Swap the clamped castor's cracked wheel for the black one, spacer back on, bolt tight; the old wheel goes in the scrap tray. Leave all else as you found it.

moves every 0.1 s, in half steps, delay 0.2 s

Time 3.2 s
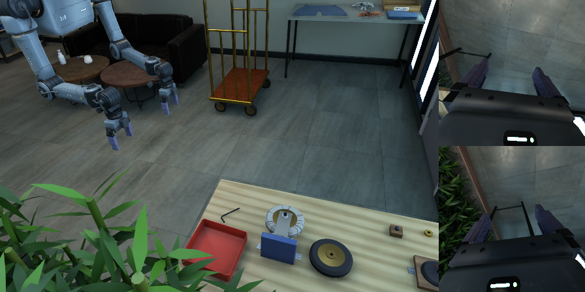C537 R383691517500600500534500594094e304642561 L422704606500600500533500594094e354640666

hold
L499498498500502500500
L504494493499506498500
L511486480498514494500
L515476466497524489500
L519466453495536485500
L522454439494546481500
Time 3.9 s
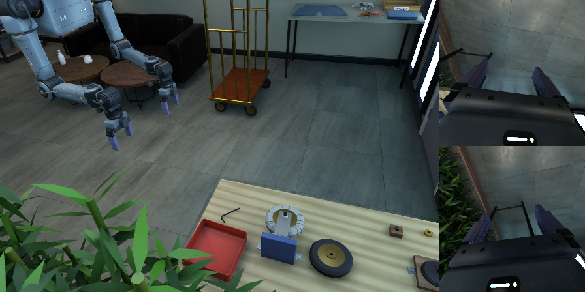C537 R383691517500600500534500594094e304642561 L422703605501600500537500593094e355640666

L522444427493554477500
L518434415494564473500
L511426405497574468500
L502418395499584463500e533486486
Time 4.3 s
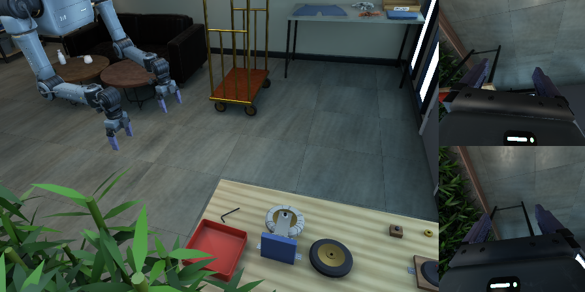C537 R383691517500600500534500594094e304642561 L427693591515599492567496574094e360638664

L488414391500590458500
L470410386503598453500
L452410387507604448500e546476486
L432416391513610444500e543474485
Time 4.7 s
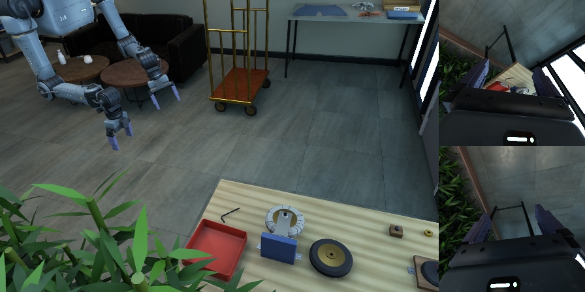C537 R383691517500600500534500594094e304643561 L427675568532591476594473522094e368635661

L419420397512610442500e547470484
L430412400495596449500e554462486
L445432412485582465500e551462489
L461498445492574481500
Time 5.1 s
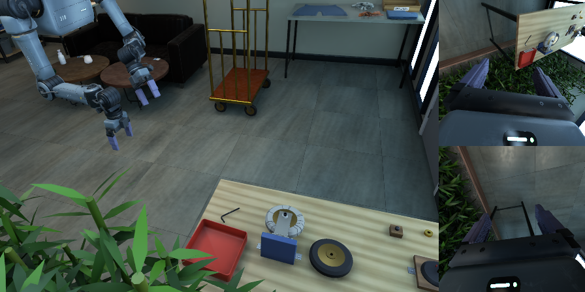C537 R383691517500600500534500594094e304643561 L413656544539579452561439450094e379629658

L468554476502572493500
L466572500504570501500
L459568516502570508500
L452562535500568515500e515488500
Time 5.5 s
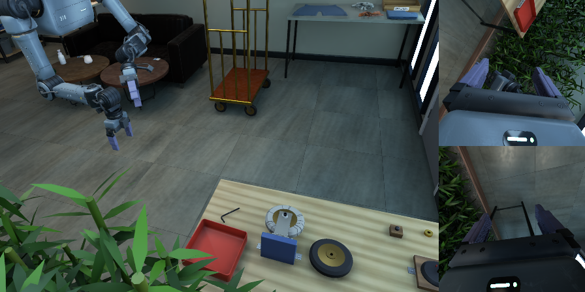C537 R383691517500600500534500594094e304642561 L403653531517570431513429431094e387623656

L440562551500568521500e508490493
L426568568500566529500e504490484
L415560580498562536500e499492477
L424530575493558533500e504484472
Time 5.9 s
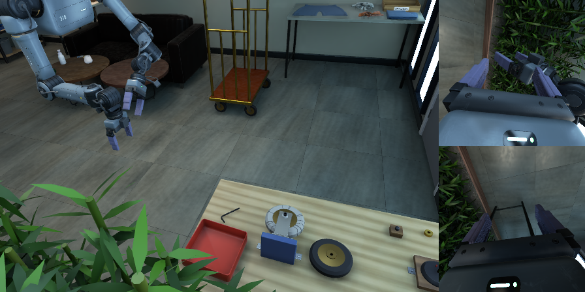C537 R383691517500600500534500594094e304642561 L394666536481570432484429431094e390620656

L459482531487556500500e526458463
L497448489483556463500e543432456
L512442476483556449500e547416455
L514452485485554448500e540418459
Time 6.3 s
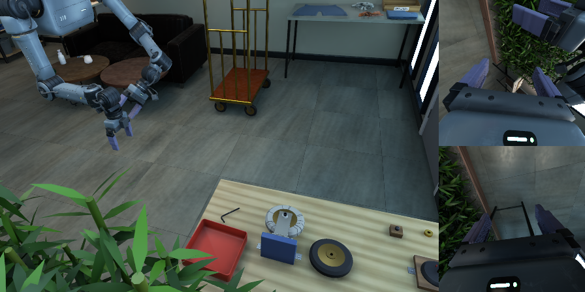C537 R383691518500600500534500594094e304643561 L378673551438561451464422448094e392615650

L517460495488554452500e533420463
L521468502493552454500e527420465
L528474508496550457500e523418472
L532478516498546459500e520424475
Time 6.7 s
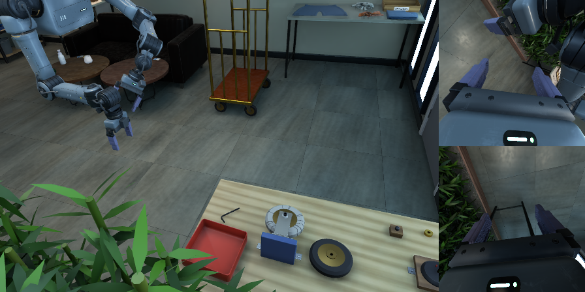C537 R383691517500600500534500594094e304642561 L380663548446577464425437478094e401598641

L537480518501544462500e513428480
L540484521502540466500e511432480
L542484523505536467500e507436483
L543484525506534471500e504442486
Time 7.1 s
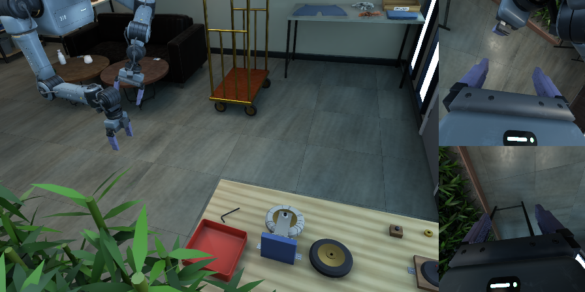C537 R383691517500600500534500594094e304642561 L388657550465592481406468515094e406581635

L543486525507530475500e502444487
L542486523508524477500e500450487
L538486522508520479500e498458492
L535486519507518483500e497464490
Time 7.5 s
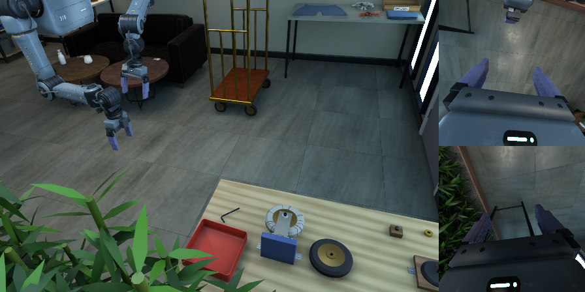C537 R383691517500600500534500594094e304642561 L397654556483598491409488539094e407568633

L530490516506516486500e498470492
L522492512505512488500
L517492509504506493500
L512496507503504497500
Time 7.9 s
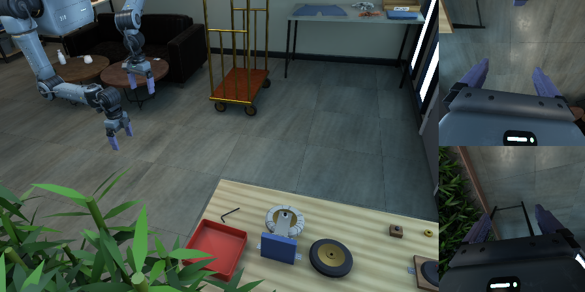C537 R383691517500600500534500594094e304642561 L405651560496600498414498551094e407560631

L505498503501502498500
hold
hold
hold
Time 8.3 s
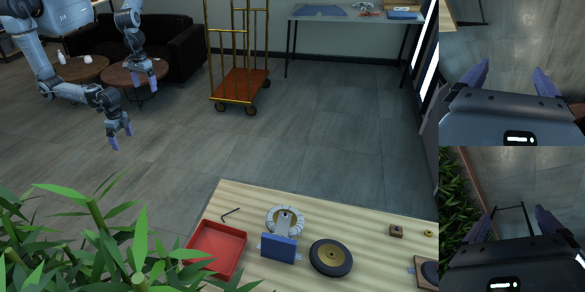C537 R383691517500600500534500594094e304642561 L408650561500600500416500554094e406558631

B501500501
B505498503
B512496507
B519494511
B526492515
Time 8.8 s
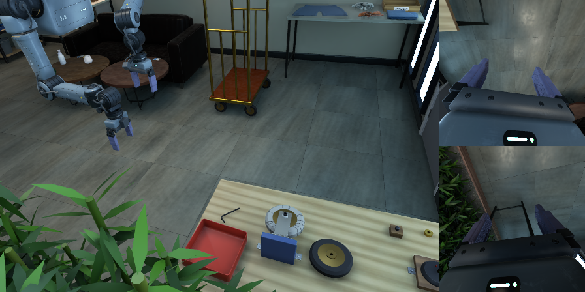C537 R384691517500600500533500594094e305642561 L408650561500600500416500554094e407558630

B533491519
B540494522
B546497526
B551497529
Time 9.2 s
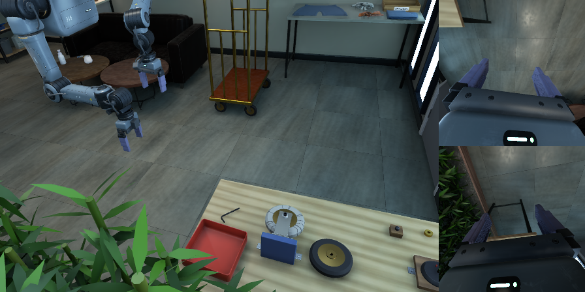C537 R398691514500600500529500596094e317642554 L420650559500600500413500550094e416558628

B555495531
B559494534
B563492536
B566489537
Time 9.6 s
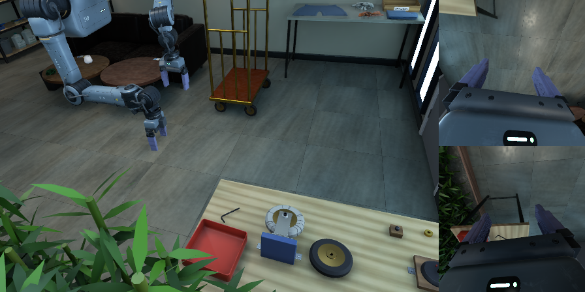C537 R428691514500600500521500598094e343642546 L446650560500600500409500542094e436558629

B568487538
B568485539
B569483540
B568481539
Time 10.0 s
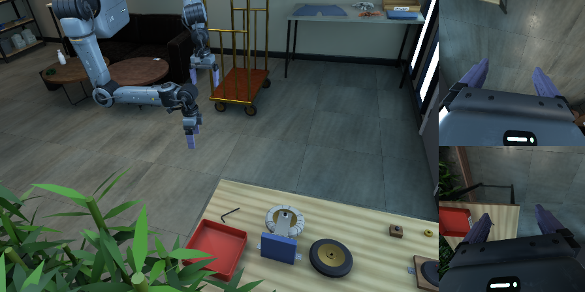C537 R466691515500600500509500600094e378642537 L478650563500600500405500532094e460558630

B566480538
B565481537
B562482536
B559483534
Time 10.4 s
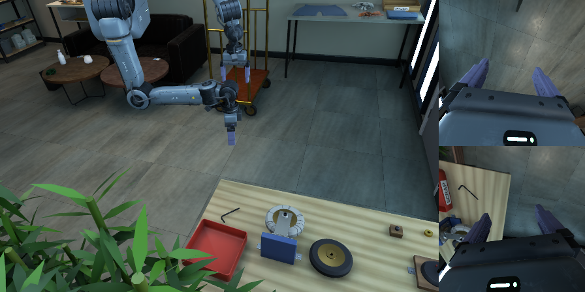C537 R500691517500600500499500600094e415642529 L508650566500600500402500522094e486558631

B555484532
B551485530
B545486526
B539488523
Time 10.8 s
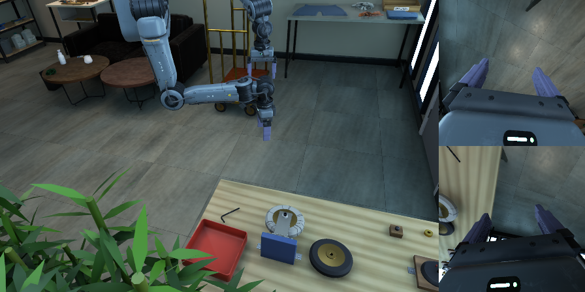C537 R539691523500600500487500599094e448642525 L540650573500600500400500510094e508558634

B533490519
B527492516
B521494512
B513496508
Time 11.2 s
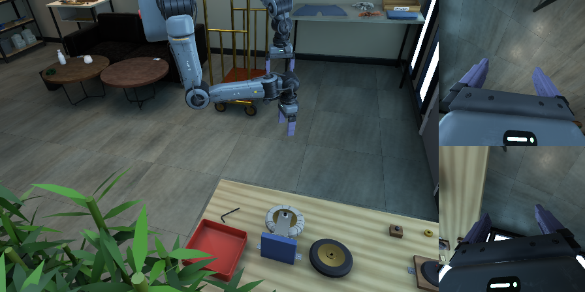C537 R562691529500600500480500598094e471642525 L560650579500600500400500503094e522558637

hold
hold
hold
hold
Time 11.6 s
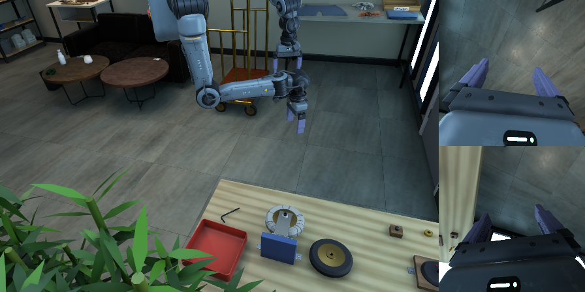C537 R570691531500600500477500597094e479642525 L566650581500600500400500500094e527558639

R502498499e503500491
R500498500e506500484
R502496499e507498483 L502498499
Re509498487
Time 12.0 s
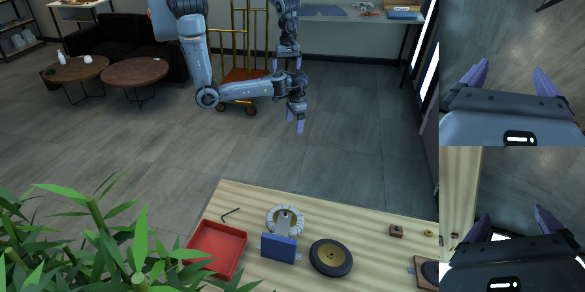C537 R569691531500600500477500597094e479642524 L566650581500600500400500500094e527558639

R500500500500500500466 L500498500500500500460
R499498490498498501500e507500488 L500500500500500500460
R501494477498496501500e507498483 L500500500500500500460
R503486455497492503500e510498476 L500500500500500500460
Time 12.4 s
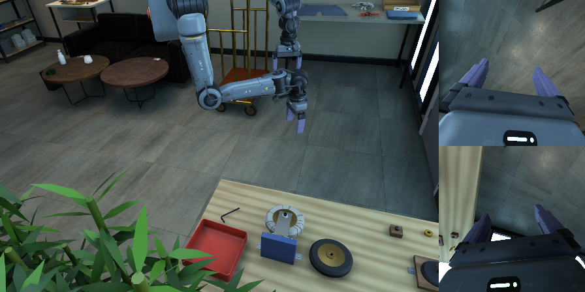C537 R569691531500600500477500597094e480642522 L566650581500600500400500500094e527558639

R502480437495486504500e510496470 L500500500500500500460
R504474415493482504500e511494466 L500500500500500500464
R504470401493480506500e512494463
R504468394493480506500
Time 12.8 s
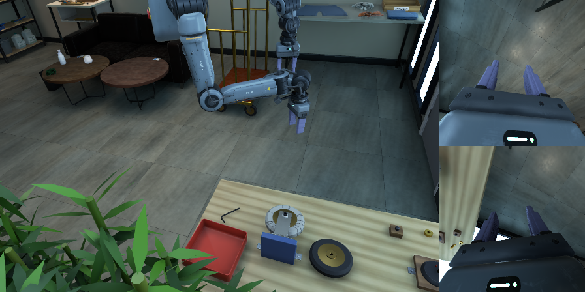C537 R570688522499600497471502596060e482642516 L566650581500600500400500500054e527558639

R505468392491478505500
R503468393491478505500
R504468394492480507500
R504468396492480507500
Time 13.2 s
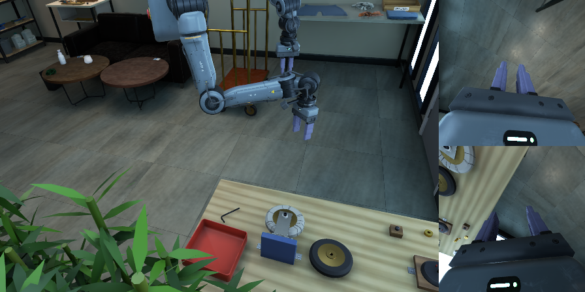C537 R571681499495600492456506590060e485640508 L566650581500600500400500500024e527558639

R505470398491480505500
R505470398491480505500
R504468394492478507500
R506466394492478507500
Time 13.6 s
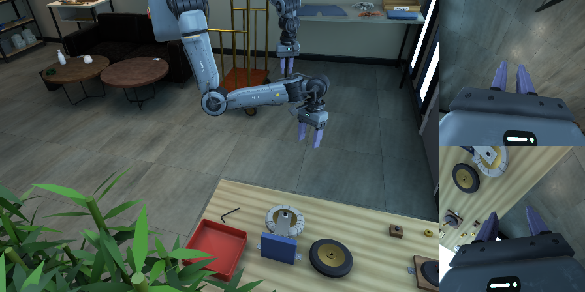C537 R571675479493599486444508582060e488637501 L566650581500600500400500500024e527558639

R504468394491480505500
R504468394491480505500
R504468394491478505500
R506468396491478505500
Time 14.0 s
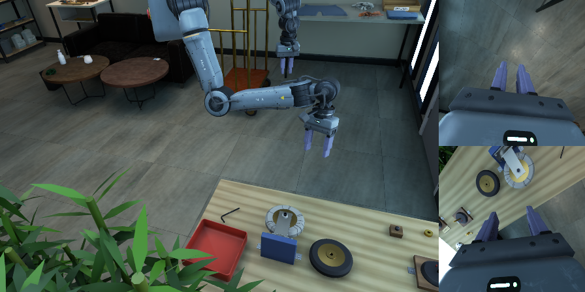C537 R572667453491597477429510570060e493633493 L566650581500600500400500500024e527558639

R507470398491480505500
R505468398491480505500
R504466396492478507500
R506468394492478507500
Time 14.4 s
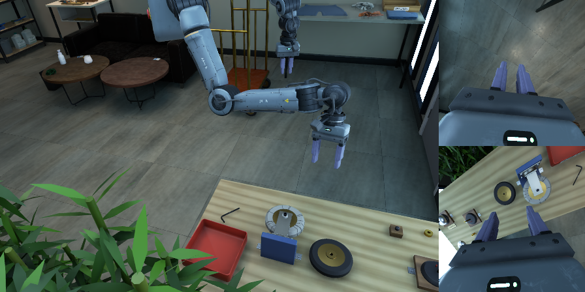C537 R573660430492595470419511557060e498627484 L566650581500600500400500500024e527558639

R508468393491480505500
R506468394491480505500
R506466396491478505500
R505470405493480504500
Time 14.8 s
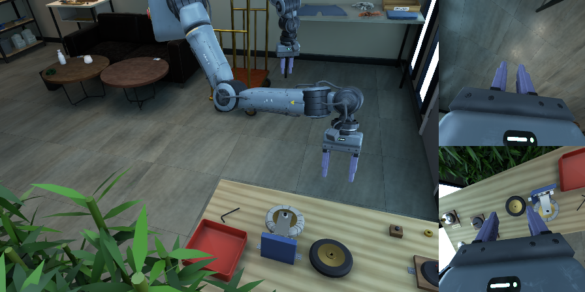C537 R574653407492593463410509542060e503618474 L566650581500600500400500500024e527558639

R505474419492484502500
R503482441494488502500
R503488461496492501500
R503494480498496501500 L500500500
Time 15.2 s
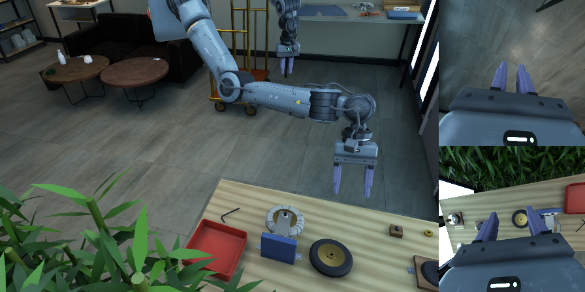C537 R575647386495590457404508528060e507606464 L566650581500600500400500500024e527558639

hold
hold
hold
hold
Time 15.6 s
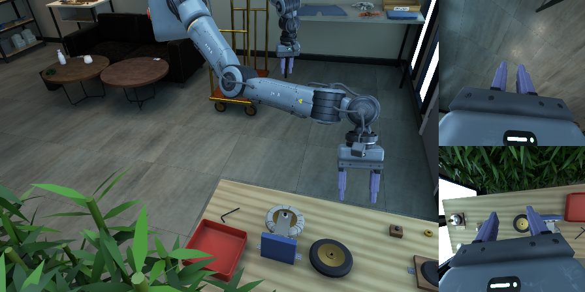C537 R576645380496590456403508524060e509601462 L566650581500600500400500500024e527558639

hold
R502504501
L501500502
R501502502
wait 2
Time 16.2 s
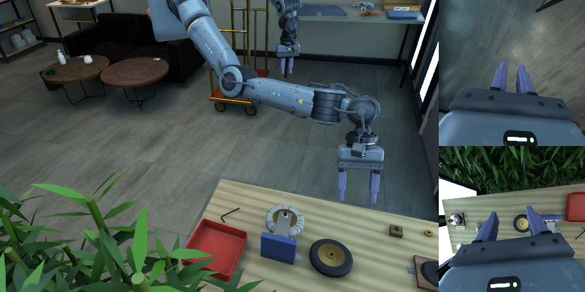C537 R576646381496590456403508525060e509601462 L566650581500600500400500500024e527558639

hold
R500506500e503506503 L500506500
R500512500e503514503 L500512500e499512498
R500518500e501520502 L500518500e499518498
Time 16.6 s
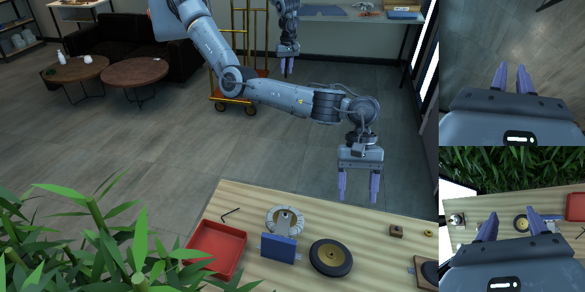C537 R576646381496590456403508525060e508601462 L566650582500600500400500500024e527558639

R500522500e500524500 L499524498e500524500
R500530500e500532500 L500530500e500532500
R500538500e500538500 L500538500e500538500
R500544500e500540500 L500544500e500542500
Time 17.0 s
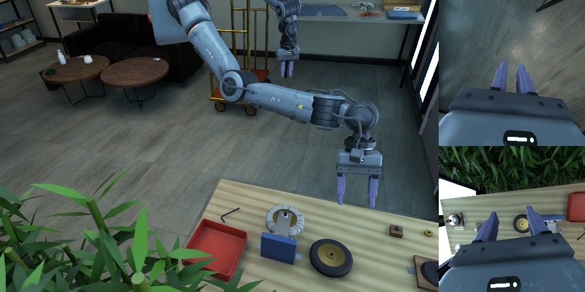C537 R576650381496590456403508525060e509605463 L566655581500600500400500500024e527561639

R500548500e500540500 L500550500e499544498
R500546500e500540500 L500546500e499544498
R500544500e500540500 L500542500e500542500
R500540500e500540500 L500540500e500540500
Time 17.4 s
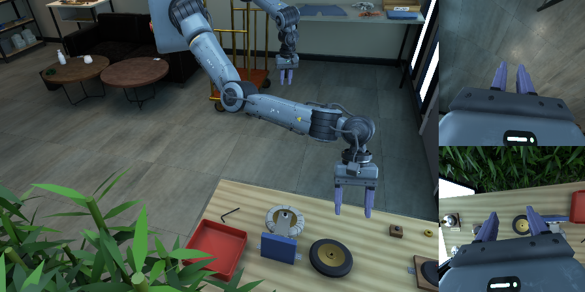C537 R576661381496590456403508525060e509614463 L566665582500600500400500500024e527571639

R500540500e500540500 L500540500e500540500
R500540500e500540500 L500540500e500540500
R500538500e500540500 L500538500e500538500
R500538500e500540500 L500538500e500538500
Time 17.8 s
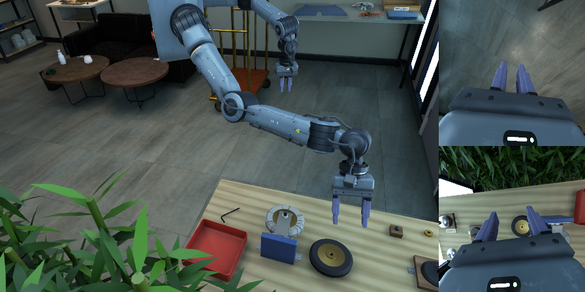C537 R576669381496590456403508525060e509623463 L566673582500600500400500500024e527580639

R500538500e500540500 L500538500e500540500
R500540500e500540500 L500542500e500542500
R500540500e500540500 L500540500e500540500
R500540500e500540500 L500538500e500538500
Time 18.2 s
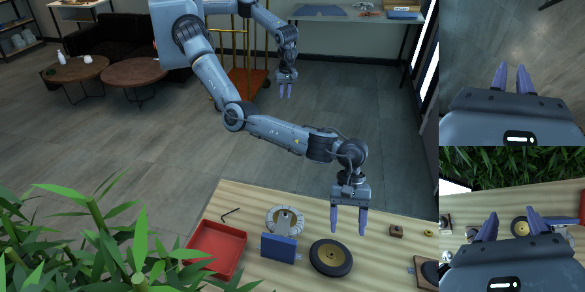C537 R576678381496590456403508525060e509632463 L566683581500600500400500500024e527589639

R500542500e500540500 L500540500e500540500
R500540500e500540500 L500542500e500540500
R500538500e500540500 L500540500e500540500
R500538500e500540500 L500538500e500540500
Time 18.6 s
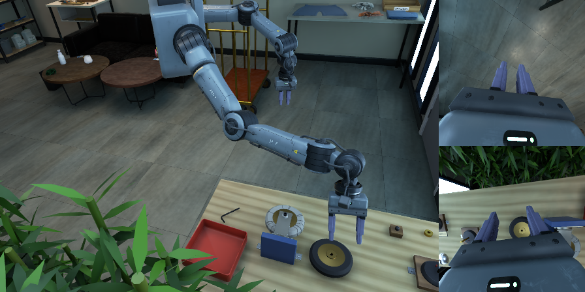C537 R576688381496590456403508525060e509641463 L566692582500600500400500500024e527597639

R500538500e500540500 L500538500e500540500
R500542500e500540500 L500542500e500540500
R500542500e500540500 L500540500e500540500
R500538500e500540500 L500538500e500538500
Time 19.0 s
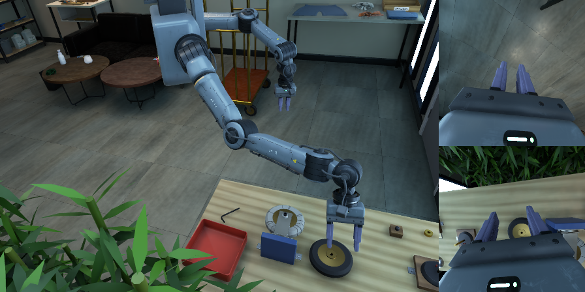C537 R576696381496590456403508525060e509649463 L566701581500600500400500500024e527606639

R500538500e500540500 L500540500e500540500
R500540500e500540500 L500540500e500540500
R500540500e500540500 L500540500e500540500
R500540500e500540500 L500540500e500540500
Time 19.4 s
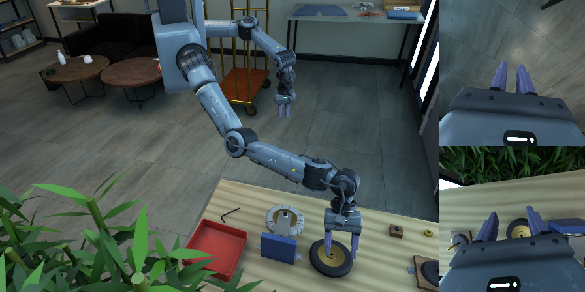C537 R576705381496590456403508525060e509658463 L566710582500600500400500500024e527615639

R500540500e500540500 L500540500e500540500
R500540500e500540500 L500538500e500540500
R500540500e500540500 L500540500e500540500
R500538500e500540500 L500538500e500540500
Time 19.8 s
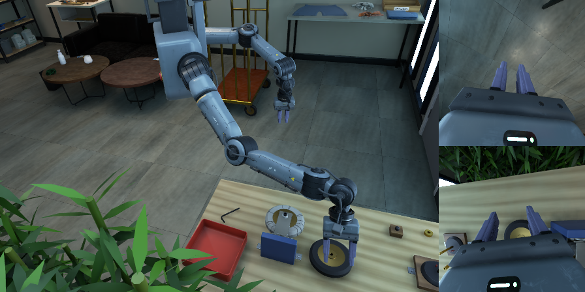C537 R576713381496590456403508525060e509667463 L566717582500600500400500500024e527624639

R500540500e500540500 L500540500e500540500
R500540500e500540500 L500540500e500540500
R500538500e500540500 L500538500e500538500
R500538500e500540500 L500538500e500538500
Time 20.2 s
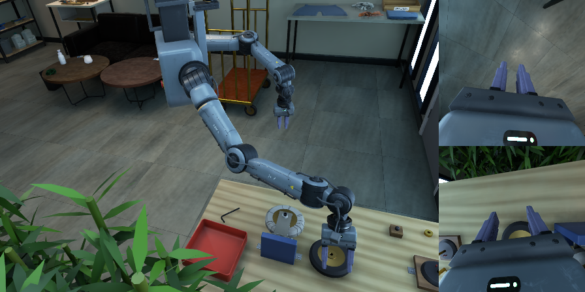C537 R576723381496590456403508525060e509676463 L566727582500600500400500500024e527633639

R500536500e500540500 L500536500e501538502
R500530500e499538498 L500530500e501534502
R500522500e499532498 L500522500e501526502
R499514498e500520500 L500516500e500518500
